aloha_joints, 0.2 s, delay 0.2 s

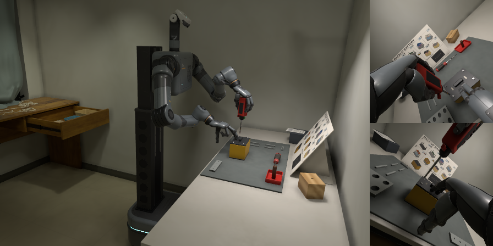R joints 15 44 -79 120 -37 -80 98, 409 -63 91, 36 -1 -93, 93 -7 36, 96, tips 17 -13 122, 29 101 125, 6 106 125, -13 40 66. L joints 35 24 -51 126 13 -100 56, 478 -20 268, 2 0 -100, -97 23 -2, 35, tips 4 -21 121, 26 -70 124, 6 -75 125, -14 -67 121. Torso joints 691. Base. Camera 654 -1564 613, -31 91 -28, 94 33 3
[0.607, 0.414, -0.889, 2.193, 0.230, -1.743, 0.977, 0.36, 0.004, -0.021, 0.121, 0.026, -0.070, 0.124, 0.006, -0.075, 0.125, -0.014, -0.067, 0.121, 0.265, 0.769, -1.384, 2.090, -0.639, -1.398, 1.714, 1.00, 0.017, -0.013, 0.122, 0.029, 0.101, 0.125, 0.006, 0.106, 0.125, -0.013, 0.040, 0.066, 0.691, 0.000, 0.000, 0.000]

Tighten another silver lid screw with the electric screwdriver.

[0.669, 0.440, -0.801, 2.059, 0.411, -1.565, 0.751, 0.20, 0.015, -0.053, 0.113, 0.025, -0.054, 0.120, 0.007, -0.061, 0.121, -0.014, -0.062, 0.120, 0.263, 0.768, -1.380, 2.086, -0.580, -1.387, 1.698, 0.88, 0.017, -0.013, 0.122, 0.028, 0.091, 0.127, 0.006, 0.090, 0.127, -0.013, 0.040, 0.067, 0.690, 0.000, 0.000, 0.000]
